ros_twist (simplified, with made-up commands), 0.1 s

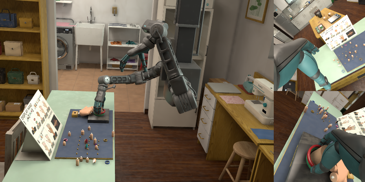R 513 -157 72, 2 1 -100, 26 97 1, 72, tips 15 5 124, 21 91 126, 4 92 125, -13 87 122. L 338 408 562, 0 0 -100, -100 0 0, 96, tips 15 12 123, 21 -106 124, 4 -106 125, -13 -107 122. Base. Camera 455 1817 980, -9 -93 -35, -99 7 7

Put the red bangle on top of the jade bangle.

right_twist: {linear: {x: 0.015, y: -0.004, z: -0.018}, angular: {x: 0.00, y: 0.00, z: 0.00}}
right_gripper: {position: 0.057}
right_thumb: {thumb_x: 0.000, thumb_y: 0.000, thumb_z: 0.000}
right_index: {index_x: 0.000, index_y: 0.000, index_z: 0.000}
right_middle: {middle_x: 0.000, middle_y: 0.000, middle_z: 0.000}
right_ring: {ring_x: 0.000, ring_y: 0.000, ring_z: 0.000}
left_twist: {linear: {x: 0.000, y: 0.000, z: 0.000}, angular: {x: 0.00, y: 0.00, z: 0.00}}
left_gripper: {position: 0.096}
left_thumb: {thumb_x: 0.000, thumb_y: 0.000, thumb_z: 0.000}
left_index: {index_x: 0.000, index_y: 0.000, index_z: 0.000}
left_middle: {middle_x: 0.000, middle_y: 0.000, middle_z: 0.000}
left_ring: {ring_x: 0.000, ring_y: 0.000, ring_z: 0.000}
cmd_vel: {linear: {x: 0.000, y: 0.000}, angular: {z: 0.00}}
